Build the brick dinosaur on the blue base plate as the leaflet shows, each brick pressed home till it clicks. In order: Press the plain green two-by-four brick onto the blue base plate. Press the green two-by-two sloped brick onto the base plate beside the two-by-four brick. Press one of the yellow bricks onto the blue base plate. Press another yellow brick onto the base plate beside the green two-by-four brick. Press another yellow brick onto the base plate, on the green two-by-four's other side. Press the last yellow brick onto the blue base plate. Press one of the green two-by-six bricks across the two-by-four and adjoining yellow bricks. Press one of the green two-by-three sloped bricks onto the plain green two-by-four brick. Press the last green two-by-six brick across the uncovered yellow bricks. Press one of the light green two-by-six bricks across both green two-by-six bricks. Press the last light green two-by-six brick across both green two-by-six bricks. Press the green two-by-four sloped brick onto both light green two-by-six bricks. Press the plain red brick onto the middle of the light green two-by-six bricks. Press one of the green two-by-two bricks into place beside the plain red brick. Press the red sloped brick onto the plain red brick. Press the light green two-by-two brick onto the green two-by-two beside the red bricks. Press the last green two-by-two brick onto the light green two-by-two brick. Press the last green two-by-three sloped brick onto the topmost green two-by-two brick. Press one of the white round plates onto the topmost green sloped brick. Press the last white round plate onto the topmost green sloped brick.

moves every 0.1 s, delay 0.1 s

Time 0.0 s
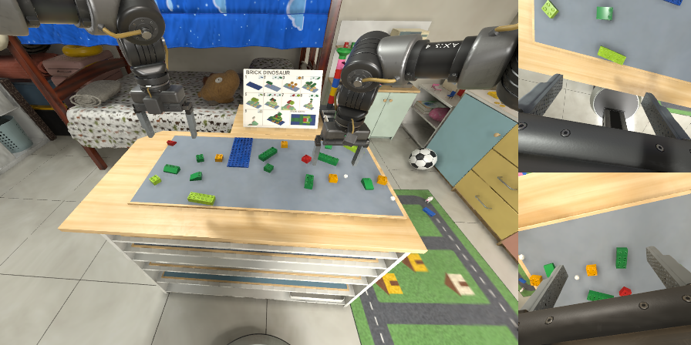C543 R559599363500600500400500505110e593515313 L442576368500600500600500495110e412499312 E502544

hold
R500497500 L500497500
R500490500e500491500 L500490500e500491500
R500481500e500481500 L500481500e500481500
R500473499e500474500 L500473499e500474500
R500472499e500473499 L500471499e501473499
R500472499e500474499 L500472500e501474499
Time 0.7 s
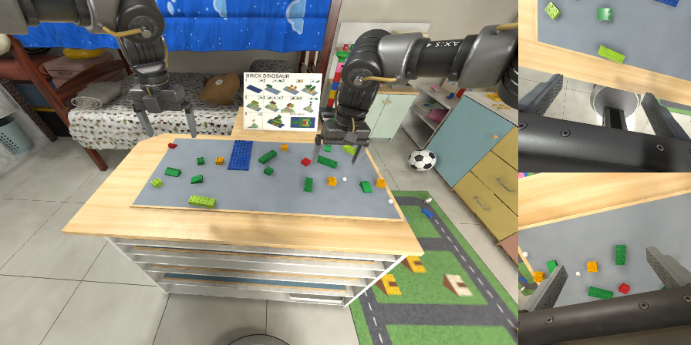C543 R559598363500600500400500505110e592513313 L442575368500600500600500495110e413497312 E502544

R500478500e500477500 L500477500e500477500
R500486500e501483501 L500486500e498483502
hold
hold
hold
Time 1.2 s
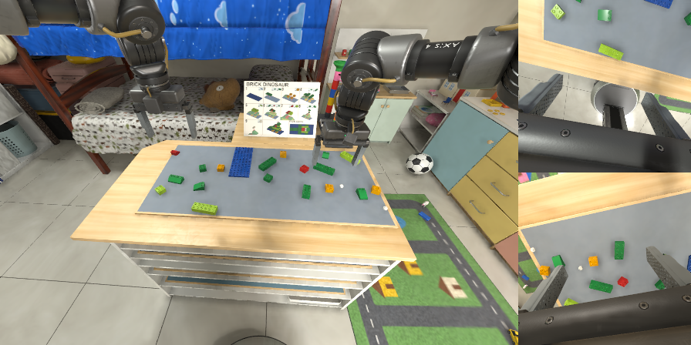C543 R559599363500600500400500505110e593515313 L442576368500600500600500495110e412499313 E502544

hold
hold
B501500500
B509500496
B524500490
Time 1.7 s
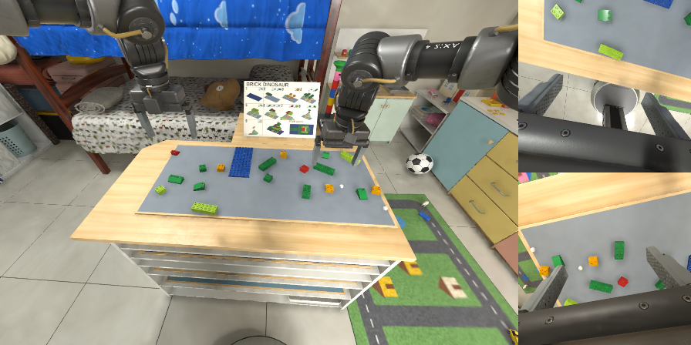C543 R559599363500600500400500505110e593515313 L442576368500600500600500495110e412499313 E502544

B539499483
B549499479
L503504507 B550499479
B546499481
L499498497 B533499486
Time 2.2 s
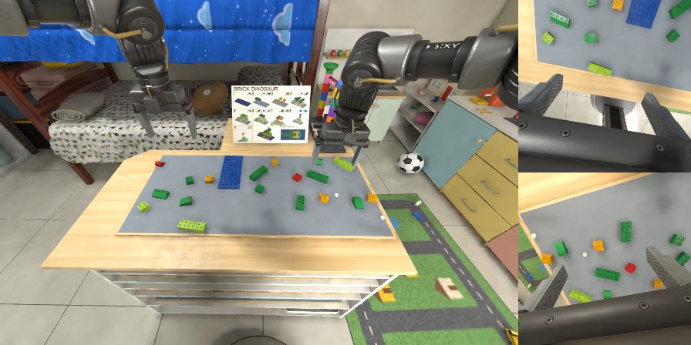C544 R559600362500600499400500505110e593514313 L442576368500600500600500495110e413499314 E502544

L498496493 B517500493
B504500503
B499500511
B499500521
B499500530
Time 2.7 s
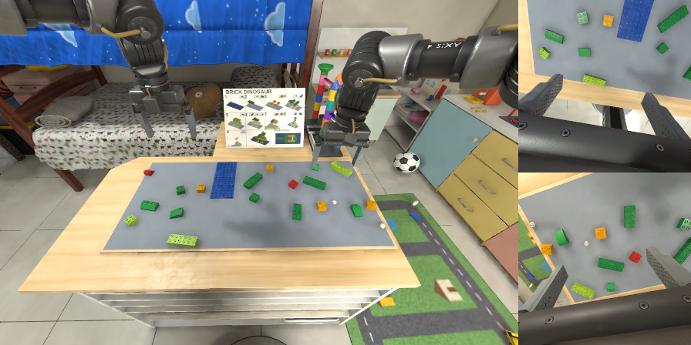C544 R559599362500600500400500505110e593514312 L441576367500600500600500495110e412499312 E502544

R499504505 L499504505 B500500538
B501500546
R498499501 L498500499 B501500554
B500500562
B499500568
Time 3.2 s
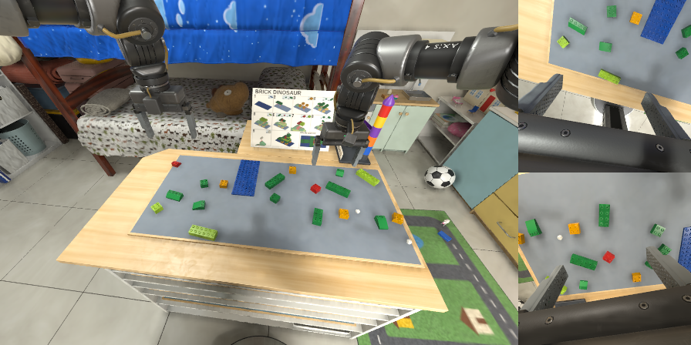C544 R558599363500600500400500505110e592515312 L441576368500600500600500495110e412499312 E502544

R498500499 L498499499 B499500573
B500500578
B501500581
B500500584
B500500585
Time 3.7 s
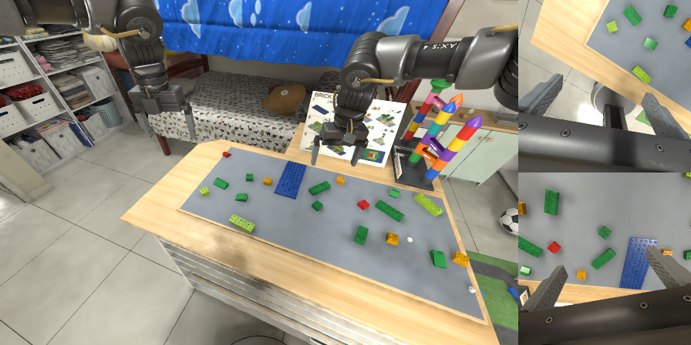C543 R558599363500600500400500505110e589515316 L441576368500600500600500495110e409499309 E502544

B500500586
B500500585
B500500584
B500500580
B500500577
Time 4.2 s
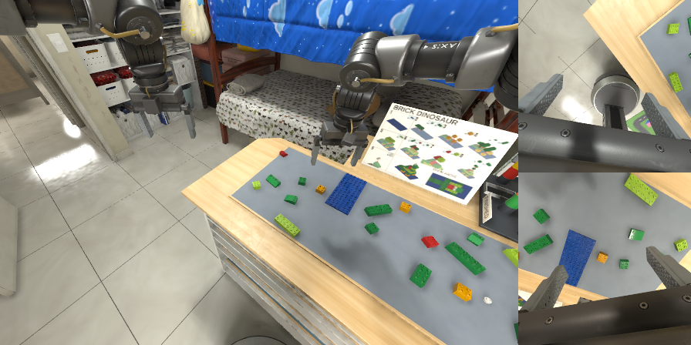C543 R558599363500600500400500505110e589515316 L441576368500600500600500495110e409499310 E502544

B500500572
R501499499 B500500567
B500500560
L502500500 B500500554
B500500545
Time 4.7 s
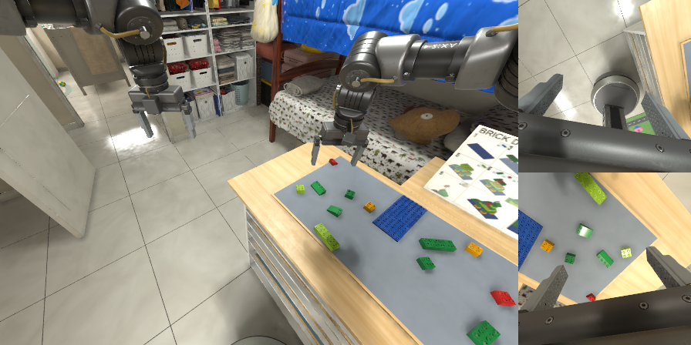C543 R558599363500600500400500505110e590515315 L441576368500600500600500495110e410499311 E502544

B500500536
R502500499 B500500527
L502499500 B500500518
B500500509
R502500500 L502500500
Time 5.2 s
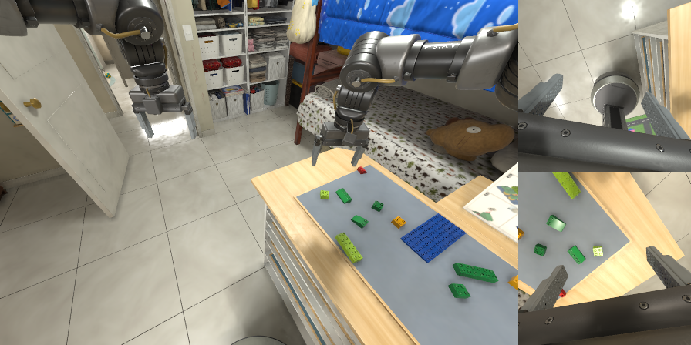C543 R559599363500600500400500505110e592515313 L442576368500600500600500495110e412499312 E502544

hold
L501500500
hold
hold
hold
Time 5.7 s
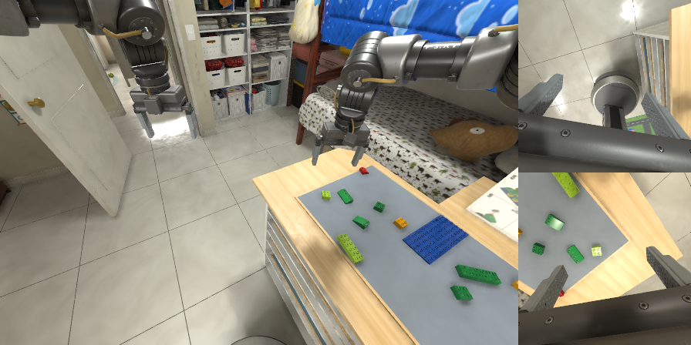C543 R559599363500600500400500505110e593515313 L442576368500600500600500495110e412499312 E502544

E488501
E461503
E429506
E406507
E405507
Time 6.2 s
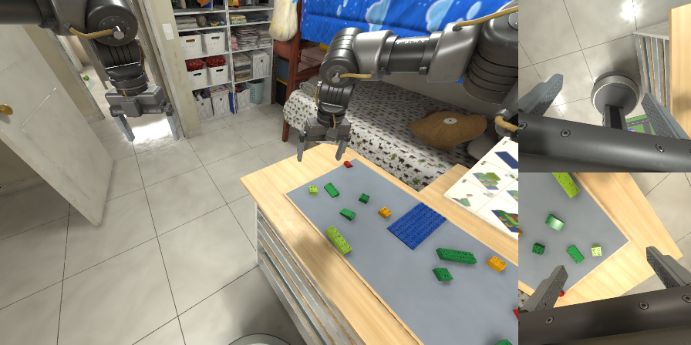C544 R535599371500600500401500488110e577514328 L419576356500600500599500512110e399499297 E492544

E425506
hold
hold
hold
hold
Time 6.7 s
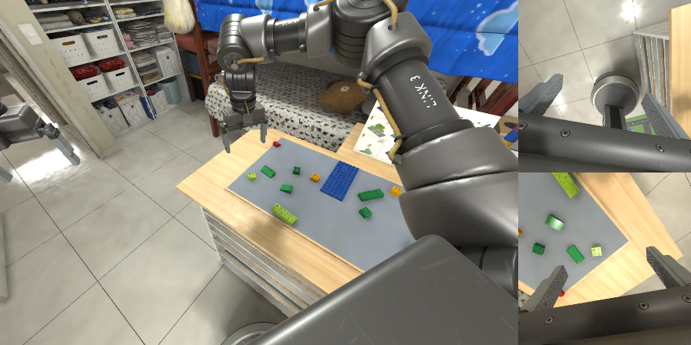C546 R490598376500600500409500458110e543514347 L384575326500600500591500542110e383498263 E474546

hold
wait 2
R503510500500499500460
R508521500500497500460
R522534501500491500460
R537539501500485500460
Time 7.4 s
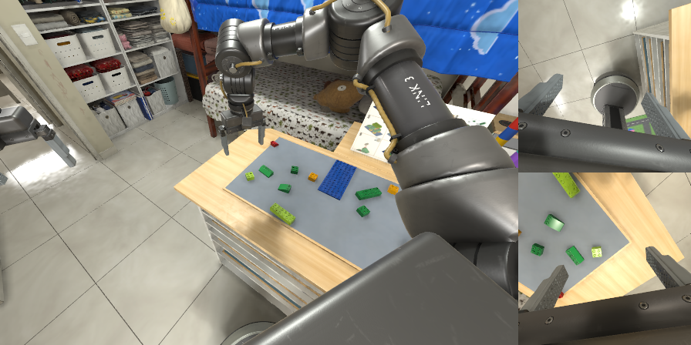C546 R491603376500600500410500455095e546518350 L384575325500600500591500542110e383498263 E474546

R553540499500479500460
R563536496500475500500
R569531493500472500500
R570527489500471500500
R571524485500471500500e570523493
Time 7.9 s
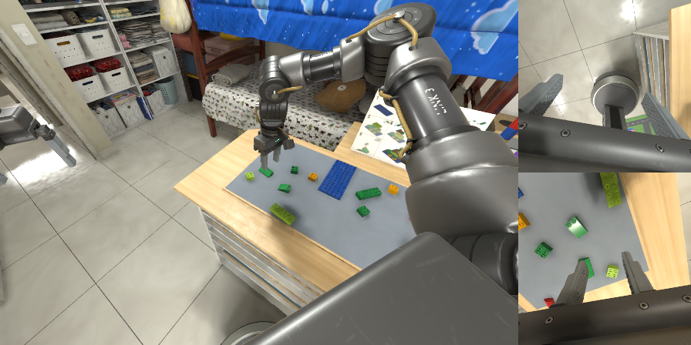C546 R518621374500600500434500425047e572526351 L384575325500600500591500542110e383498262 E474546

R570521482500472500500e573524487
R571519478500472500500e570522481
R569518475500472500500
R569517471500472500500e568522468
R568516468500472500500e566526462
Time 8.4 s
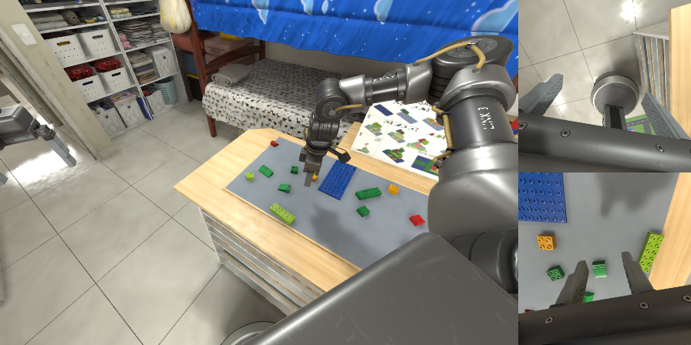C546 R552631363499600501475500403047e606536341 L384575325500600500591500542110e383498262 E474546

R566514466500473499500
R566514464500473499500
R563514461500474499500
R562513459500474500500
R561513456500475500500
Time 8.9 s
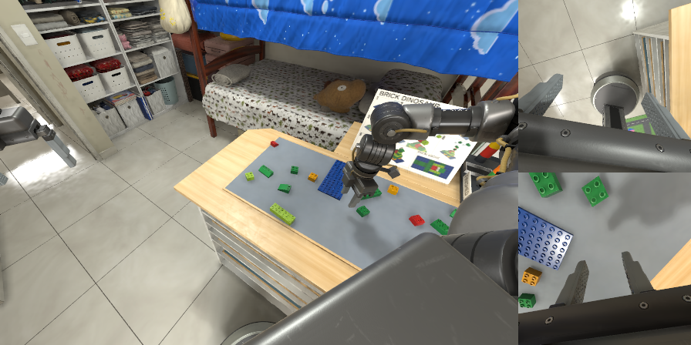C546 R583638346500600501520501402047e635551314 L384575325500600500591500542110e383499262 E474546

R559512456500476500500e540527426
R559513453499476499500e532511426
R559512452500476499500e525491427
R552512456500479499500e518480436
R544511461501482499500e510473448
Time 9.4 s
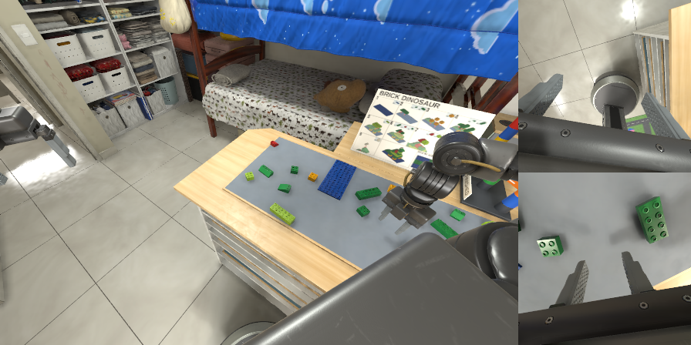C546 R611644323499600500556500417047e650554278 L384575325500600500591500542110e383498263 E474546

R532511472500487499500e505480467
R521510481500491500500
R510507492
hold
hold
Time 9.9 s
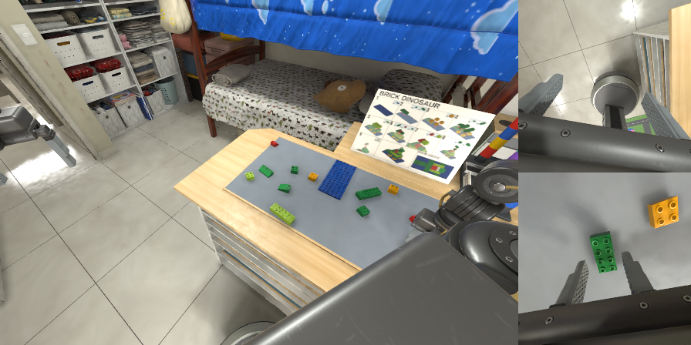C546 R623648313500600500569500428047e651549268 L384575325500600500591500542110e383498263 E474546

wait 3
R499500500
hold
R499499500
hold
hold
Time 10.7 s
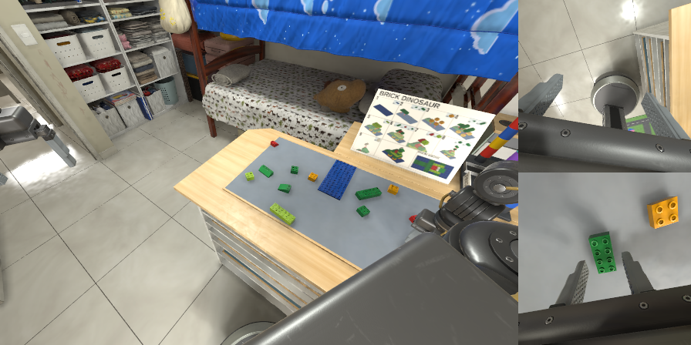C546 R622648313500600500569500428047e651549268 L384575325500600500591500542110e383498263 E474546

hold
R498509500
R497517500500501500500
R497522500
R499520500
R500514500
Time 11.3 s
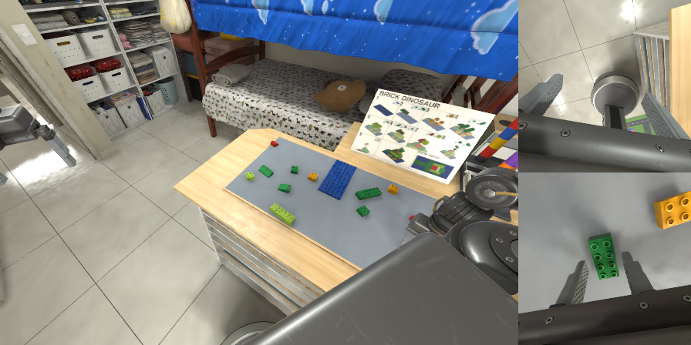C546 R622654313500600500568500427047e651550271 L384575325500600500591500542110e383498262 E474546

R500509500
hold
hold
hold
R500500500500501500471
hold
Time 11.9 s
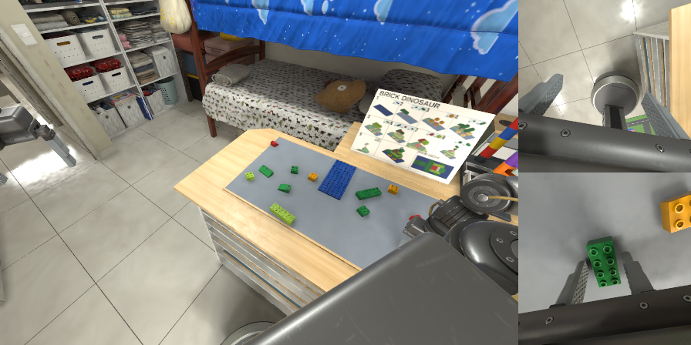C546 R622658313500600500568500427047e650551273 L384575325500600500591500542110e383498263 E474546

hold
hold
hold
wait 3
R500489499
R499479503500499499500
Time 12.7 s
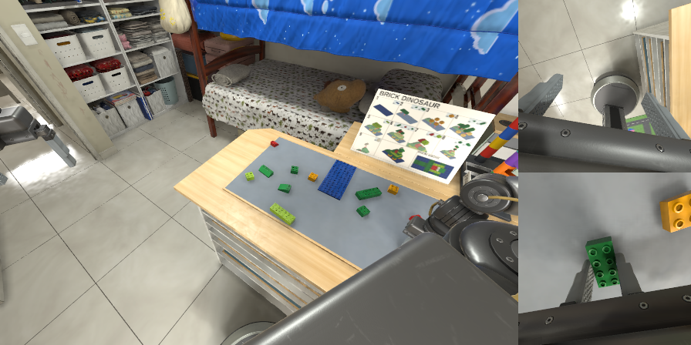C546 R622658313500600500568500427030e650551273 L384575325500600500591500542110e383498263 E474546

R494473518500498499500e499499506
R487475538500497500500e495504527
R482482556500497500500e490508547
R479489567500497500500
R478495570500496499500
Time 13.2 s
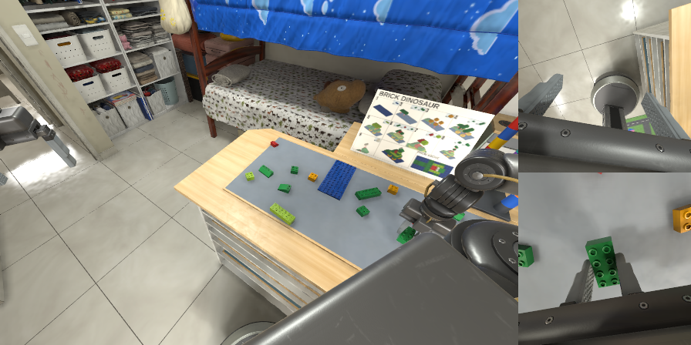C546 R618648325500600500570500429030e649551281 L384575325500600500591500542110e383499263 E474546

R477497570500496500500
R477499569500496500500
R478500569500496500500
R478502569501496499500
R478503571501496499500
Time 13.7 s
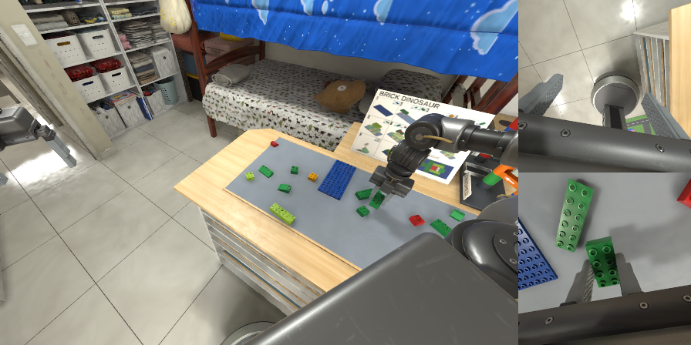C546 R607647362500600499575500434030e633556317 L384575325500600500591500542110e383499263 E474546

R477505570501496500500
R478506569501496500500e445506553
R480509563501496499500e441507549
R483510556501496499500e440507540
R489511539
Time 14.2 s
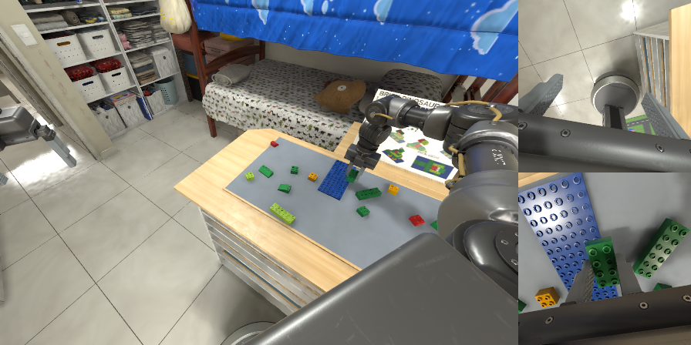C546 R597650394500600499579500439030e607559341 L384575325500600500591500542110e383499262 E474546

R494510525
R499507512
hold
hold
hold
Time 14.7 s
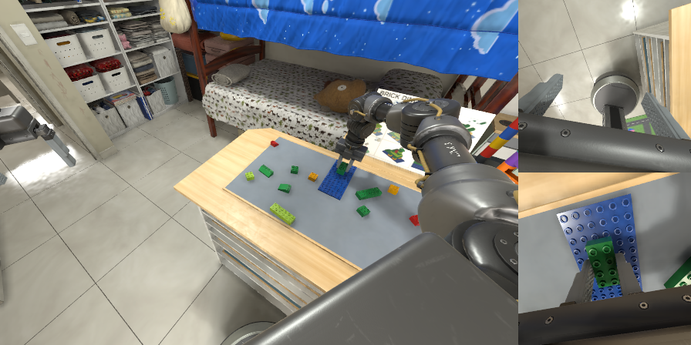C546 R594653403500600500580500440030e598562346 L384575325500600500591500542110e383498262 E474546

hold
hold
hold
R501500499
hold
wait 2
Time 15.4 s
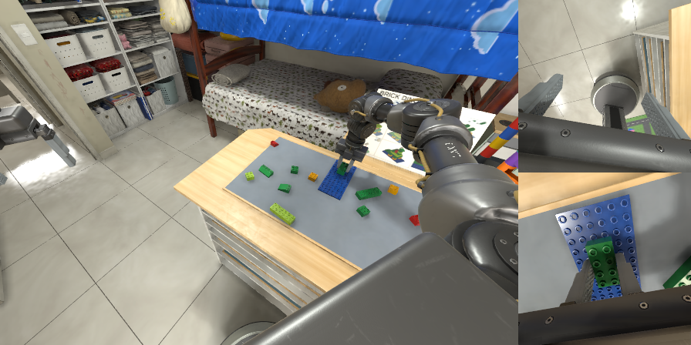C546 R595653403500600500580500440030e598561346 L384575325500600500591500542110e383498263 E474546

R501501501500499500500
R502502503
R503502504
R503502504
R502504503
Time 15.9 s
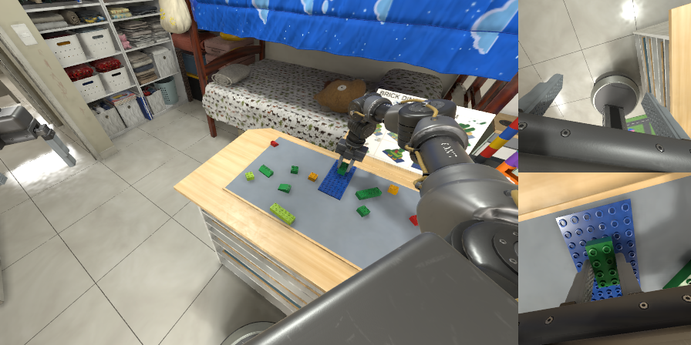C546 R596654404500600500581500441030e596562347 L384575325500600500591500542110e383498262 E474546

R500506501
R500505500
R500503499
R501501499
R501502500
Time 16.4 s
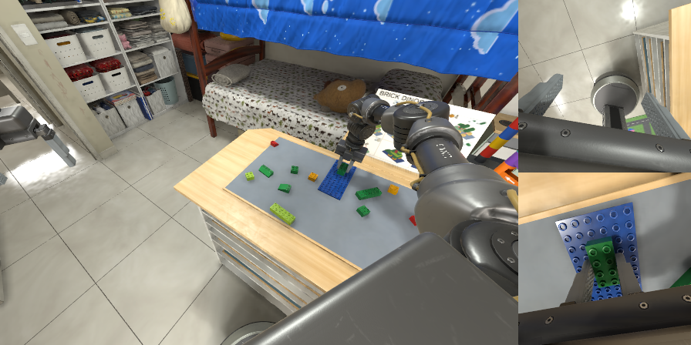C546 R596655405500600500581500441030e595564348 L384575325500600500591500542110e383498263 E474546

R501502500500499500500
R500502501
R500506500
R500509500
R500512500
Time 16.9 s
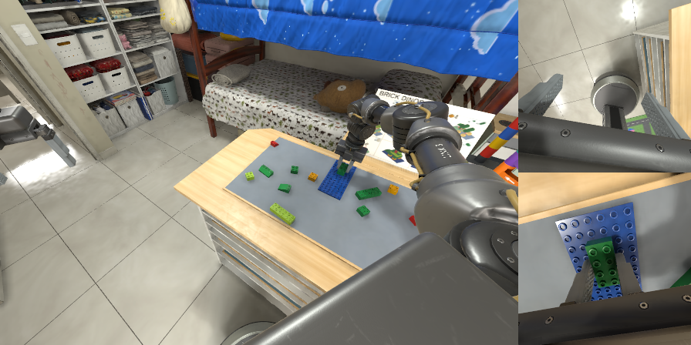C546 R596655405500600500581500441030e595564348 L384575325500600500591500542110e384498263 E474546

R501515500
R501515500
hold
hold
hold
R500506499
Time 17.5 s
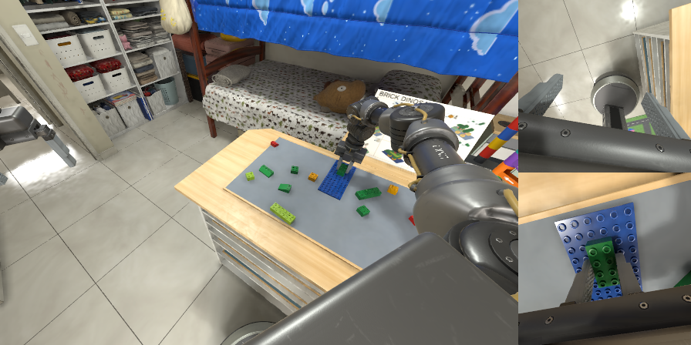C545 R596656406500600501581500441031e594565349 L384575326500600500591500542110e384498264 E474546

R500501499499500500511
R500500499
hold
hold
hold
